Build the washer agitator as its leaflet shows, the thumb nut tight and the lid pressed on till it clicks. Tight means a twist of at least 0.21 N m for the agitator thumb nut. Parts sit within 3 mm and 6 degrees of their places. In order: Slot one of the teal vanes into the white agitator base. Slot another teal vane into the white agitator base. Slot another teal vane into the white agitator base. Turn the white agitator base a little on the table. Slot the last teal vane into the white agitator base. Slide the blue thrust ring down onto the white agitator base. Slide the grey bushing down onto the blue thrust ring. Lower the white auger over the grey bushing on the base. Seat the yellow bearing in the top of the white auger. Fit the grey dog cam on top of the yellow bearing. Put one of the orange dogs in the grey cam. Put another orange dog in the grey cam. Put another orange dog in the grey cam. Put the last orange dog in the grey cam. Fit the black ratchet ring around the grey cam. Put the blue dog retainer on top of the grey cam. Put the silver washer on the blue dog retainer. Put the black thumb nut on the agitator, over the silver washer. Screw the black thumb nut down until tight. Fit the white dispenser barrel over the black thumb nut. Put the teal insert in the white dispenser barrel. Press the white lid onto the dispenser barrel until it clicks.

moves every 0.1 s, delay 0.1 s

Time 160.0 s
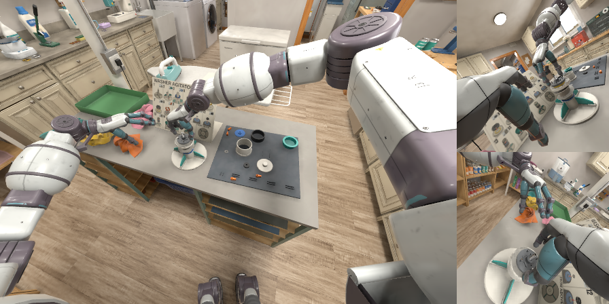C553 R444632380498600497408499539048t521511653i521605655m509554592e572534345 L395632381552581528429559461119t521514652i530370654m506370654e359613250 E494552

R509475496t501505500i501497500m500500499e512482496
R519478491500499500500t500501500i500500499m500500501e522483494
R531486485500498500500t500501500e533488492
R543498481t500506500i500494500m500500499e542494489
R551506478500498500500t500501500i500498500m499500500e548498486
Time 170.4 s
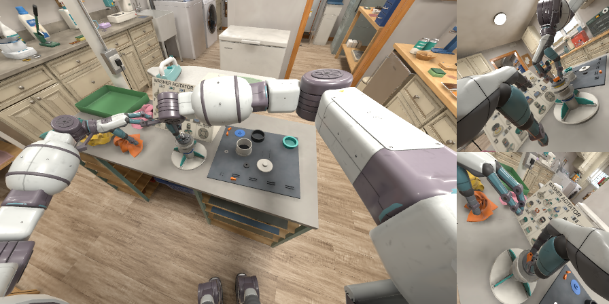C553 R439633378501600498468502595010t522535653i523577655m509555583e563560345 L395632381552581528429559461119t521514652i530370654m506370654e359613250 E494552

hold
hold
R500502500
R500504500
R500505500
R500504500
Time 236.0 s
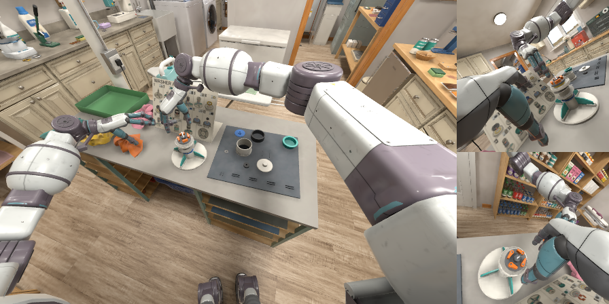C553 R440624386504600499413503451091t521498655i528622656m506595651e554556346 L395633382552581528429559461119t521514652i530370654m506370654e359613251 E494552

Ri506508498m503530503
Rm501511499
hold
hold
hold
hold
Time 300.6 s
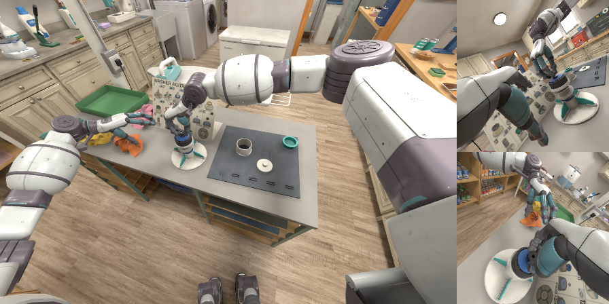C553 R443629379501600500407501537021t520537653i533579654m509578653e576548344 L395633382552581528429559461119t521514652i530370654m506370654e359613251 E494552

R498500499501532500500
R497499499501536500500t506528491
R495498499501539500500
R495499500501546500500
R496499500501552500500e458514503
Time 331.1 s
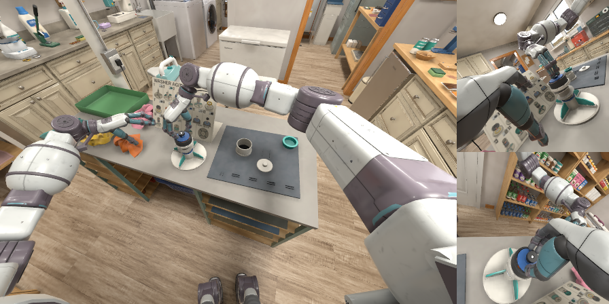C553 R443629379499600500427499432040t521528653i534588655m509589655e552570343 L395633381552581528429559461119t521514652i530370654m506370654e359613251 E494552

R498499499500445498500
R498502498500445497500e430480495
R498500498500446497500e435471494
R499498499500456498500t500503500i500496500m500496500
R500498499500477498500t500505500i500494500m500494500
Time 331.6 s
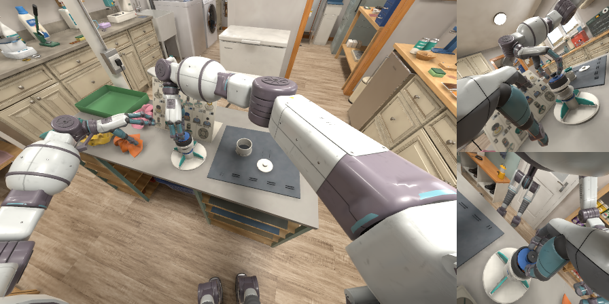C553 R443629379498600500515500401040t521528653i534588655m509589655e522560341 L395632381552581528429559461119t521514652i530370654m506370654e359613250 E494552

Rm500494500
Rt500504500i500494500m500494500
Rt500504500i500494500m500494500
R499500500t500504500i500494500m500494500
Rt500499500i500499500m500499500
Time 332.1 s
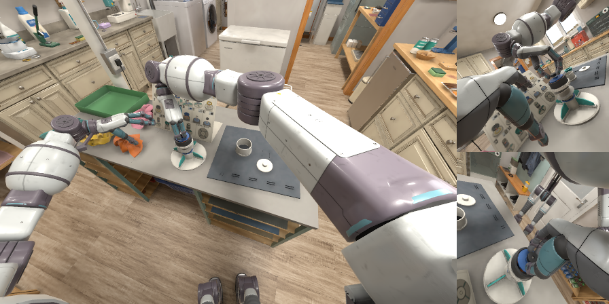C553 R443629379500600500527500404025t521534653i534579655m509580655e519559341 L395632381552581528429559461119t521514652i530370654m506370654e359613250 E494552

R499500500500510500500t501510497i499494498m499495497
R500502501501531500500t502521494i498489496m499490495e527505506
R501503502500547500500t503529491i497485495m499487494
R502502502500553501500e561512509
R502502501500555501500i497484494
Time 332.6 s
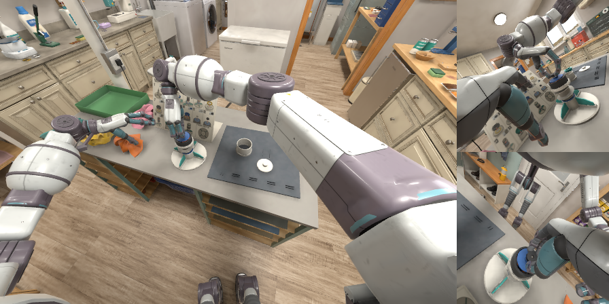C553 R442629380501600501479501402021t522537653i534579655m509577653e535563344 L395633382552581529429559461119t521514652i530370654m506370654e359614251 E494552

R502502501500555502500e572510504
R502502502500553502500i498484495
R502501502500549502500t503527491m500489496e560498499
R501501501500546503500e551486499
R501501501500540503500
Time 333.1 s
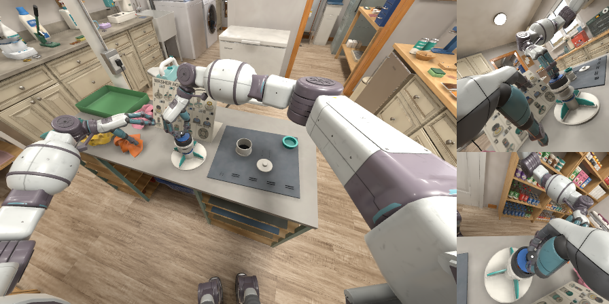C553 R442629380502600500409502460020t522537653i534579655m509576654e566561345 L395633382552581528429559461119t521514652i530370654m506370654e359613251 E494552

R501501500500534502500e529479499
R500502500500531501500
R500501500501530501500
R501501500501530501500e512490499
R501502500501529500500e510511497
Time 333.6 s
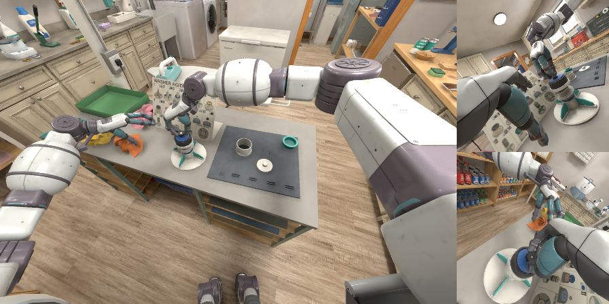C553 R443629380500600500402501520020t522536653i534578655m509576654e576551344 L395632382552581528429559461119t521514652i530370654m506370654e359613251 E494552

R501502501500529500500e507530495
R500502501500534500500e502547491
R501501501501540500500e494562488
R501501502501545500500e483562487
R501502502501550499500
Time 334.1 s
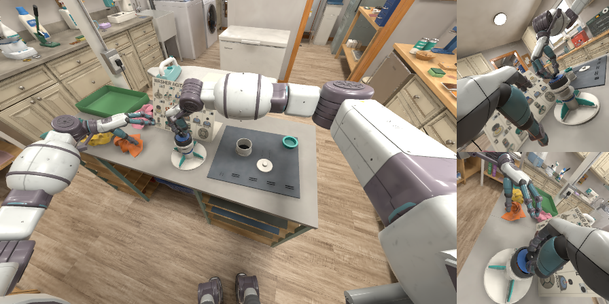C553 R443630379499600499432501573020t522536653i534578655m509576654e575576340 L395632382552581528429559461119t521514652i530370654m506370654e359613251 E494552

R501501501501545499500t501517495i498490497m499494498
R500500501502525498500t500503500i500498500m500499500
R500500501501506498500t501500500i500501500m500501500
R501499501t501500500
R501499500500498499500i500502500m500501500
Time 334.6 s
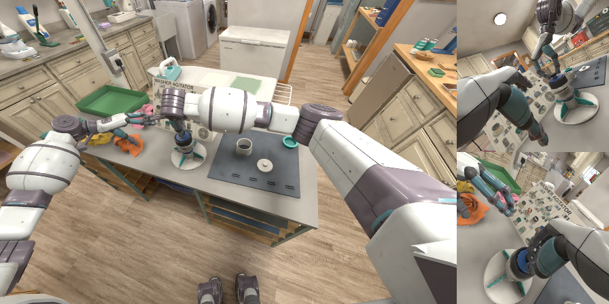C553 R443629379499600499474500597024t521533653i534579655m509577654e567581339 L395632382552581528429559461119t521514652i530370654m506370654e359613251 E494552

R500499500501497499500t500500499m500502500
R499499500501490499500t500497499i500504500m500505500
R499499500500474500500t500493499i500508499m500509500
R501500500499461500500t500492500m500509500e528487500
R502500500499457500500t500496501i499505500e527477503
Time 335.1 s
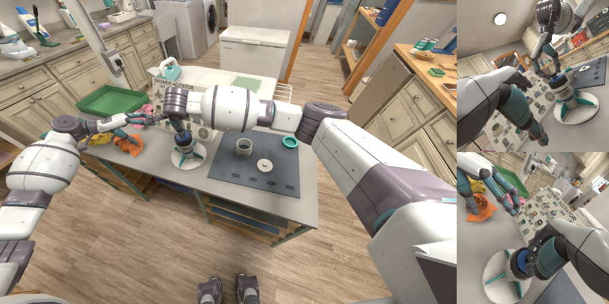C553 R443629379501600500450500587035t522529652i534585654m509584654e573578339 L395633382552581528429559461119t521514652i530370654m506370654e359613251 E494552

R501500500500458501500t500500501e520476503
R500499500499460501500
R500499501499463501500
R500500501499464501500
R500501501498464501500
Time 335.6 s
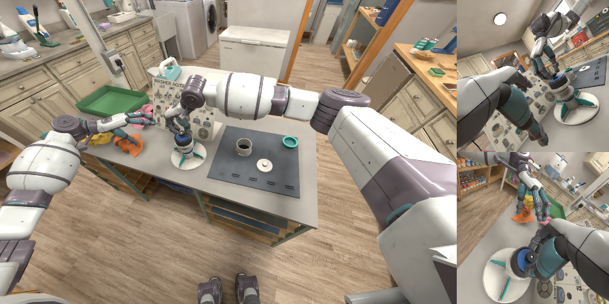C553 R443629380501600501405501532041t522527653i533589655m509588654e578570341 L395633382552581528429559461119t521514652i530370654m506370654e359613251 E494552

R500500501498464501500
R500500500499464501500
R499501499499462500500e471500505
R499500499499459499500
R499499500499456499500
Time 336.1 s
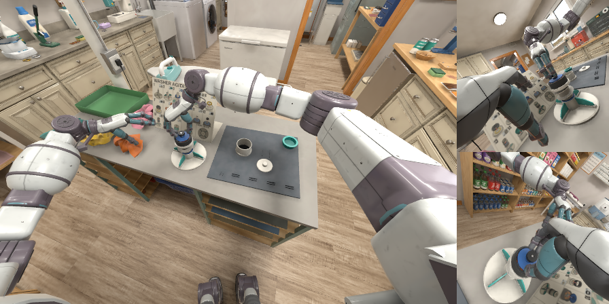C553 R443629380500600501406500466040t522527653i533589655m509588654e565571342 L395633382552581528429559461119t521514652i530370654m506370654e359613251 E494552

R499501500499452499500e444494504
R498501500499448499500
R498499500500445499500
R497500498500445499500e429481496
R498500498500445498500e433470495
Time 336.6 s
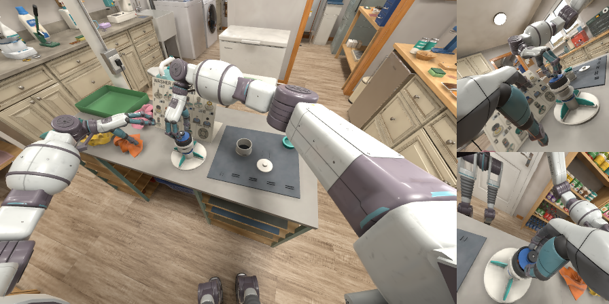C553 R443629380498600501470500405040t522527653i533589655m509588654e534567342 L395633382552581528429559461119t521514652i530370654m506370654e359613251 E494552

R498499499500449498500t500503500i500498500m500499501
R499498499500468498500t500506500i500495500m500496501
Ri500495500m500495500e486493498
Rt500505500i500495500m500494500
Rt499505500i500495500m500494500
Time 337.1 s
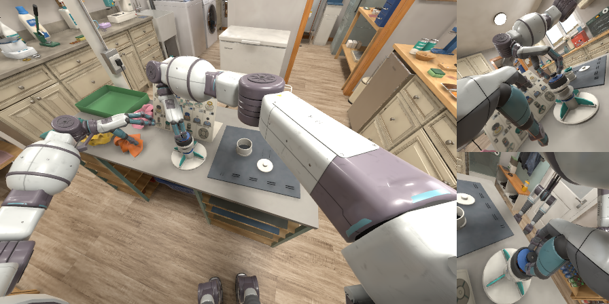C553 R443629380499600500527500404031t522533653i533584655m509584655e520559341 L395633382552581528429559461119t521514652i530370654m506370654e359613251 E494552

Ri500495500m500495500
Rt500499500i500495500m500494500
R499501500500504500500i500494500m500499500
R500502500500523500500t500508498i500497499m500497498
R501503501500545500500t501520494i499493497m499493496e544512508
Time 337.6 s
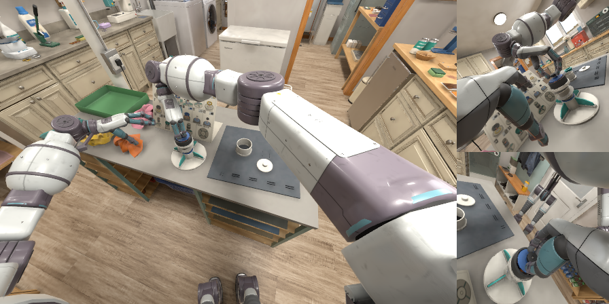C553 R443629379500600500521500402025t522533654i534578655m509579655e523561342 L395632382552581528429559461119t521514652i530370654m506370654e359613251 E494552

R502504502500556500500t503530491i498489496m499488495
R502503501500558501500t504531490i498487496m499487495e571515507
R502503500500557502500m499486494
R501502500500555502500e571508501
R501502500499550502500m500485494
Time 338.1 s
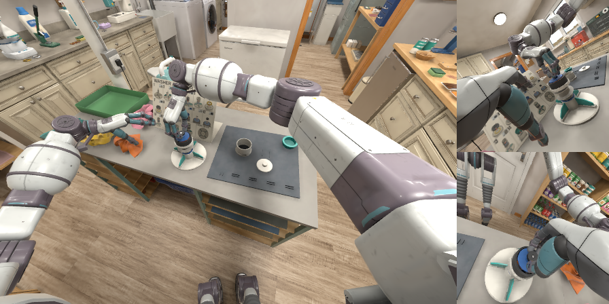C553 R443630380502600501430502429021t520537653i534578654m508579654e555566345 L395633382552581528429559461119t521514652i530370654m506370654e359614251 E494552

R500502501500544502500e550492498
R500502501500541502500e541482499
R500501500500537502500t509528491i497488496
R500501500500533502500e524480499
R500501501500530502500
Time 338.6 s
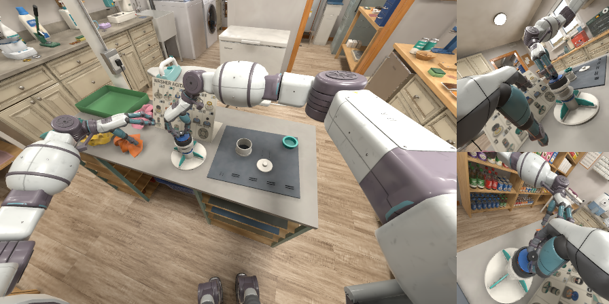C553 R443630379501600500400501496019t517538653i535576654m509579654e574557344 L395632382552581528429559461119t521514652i530370654m506370654e359613251 E494552

R500501501501528501500e511487499
R500501501501518501500t511528490
hold
hold
hold
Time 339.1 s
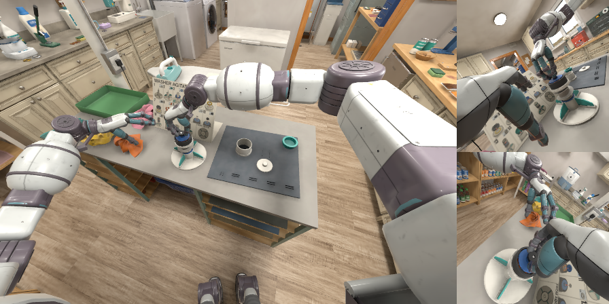C553 R443630379500600500404500527019t518538652i535576654m509579654e577554344 L395633382552581528429559461119t521514652i530370654m506370654e359613251 E494552

R500501502500514499500e503514498
R500501502500527499500t512528491i496488496e504532494
R501501501500532500500e502545491
R502501502501524500500e500535493
R501501502501512500500
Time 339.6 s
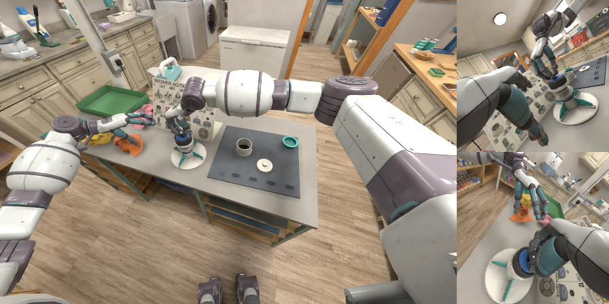C553 R443630379500600500418500557019t519538653i534576654m509580655e578569341 L395633382552581528429559461119t521514652i530370654m506370654e359614251 E494552

hold
hold
hold
hold
Rt512528490m499483493
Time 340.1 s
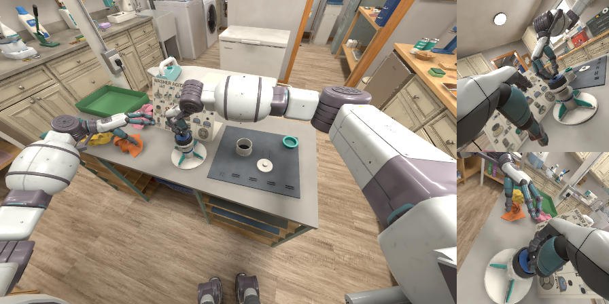C553 R443630379500600501421499561019t519538653i534576654m509580655e578569341 L395632382552581528429559461119t521514652i530370654m506370654e359613251 E494552

R501501500499508500500e497513497
R501501500499526500500e489528494
R501501500500537500500
R500501499501527500500
hold
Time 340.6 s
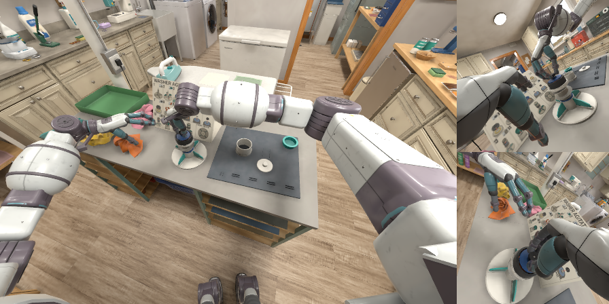C553 R443630380499600500446500584019t519538653i534575654m509581655e573578339 L395633382552581528429559461119t521514652i530370654m506370654e359613251 E494552

R501501499500503499500
Rt513528490
hold
hold
hold
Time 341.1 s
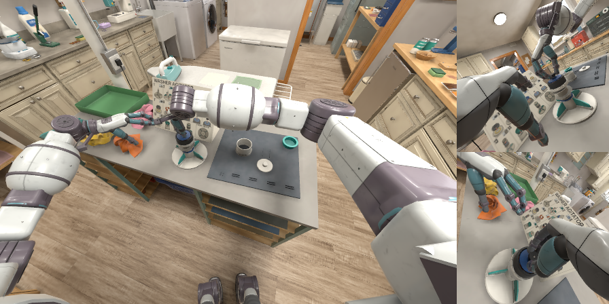C553 R443630380500600500449500586019t519538653i534576654m509581655e573578339 L395633382552581528429559461119t521514652i530370654m506370654e359613251 E494552

R500501499499515500500
R500501499499526500500t514528490
R499501499500521500500
R499501499
R501500499500503499500t502521492m499480492
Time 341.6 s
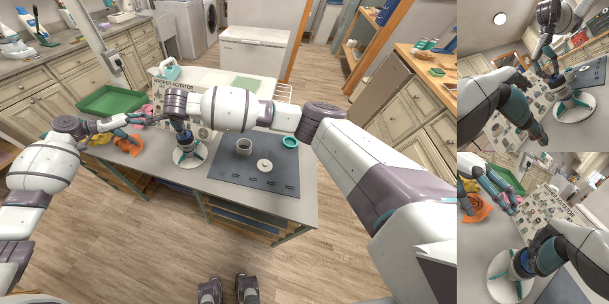C553 R443630380499600500471500596013t530543652i533573653m509581655e567581339 L395633382552581528429559461119t521514652i530370654m506370654e359613251 E494552

Rt492519492i499493497m499484494
R502500499t489515494i500495498m499486495
hold
hold
R502501500500504500500i499494498m500485495
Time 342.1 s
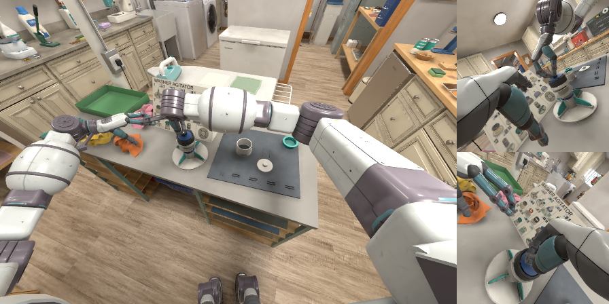C553 R443630380500600500472500596001t534551649i532568652m508578654e567581339 L395632382552581528429559461119t521514652i530370654m506370654e359613251 E494552

R502501500499521500500e481503500
R502501500499537500500
R501502499500530500500
Rt493518493m499482493
hold
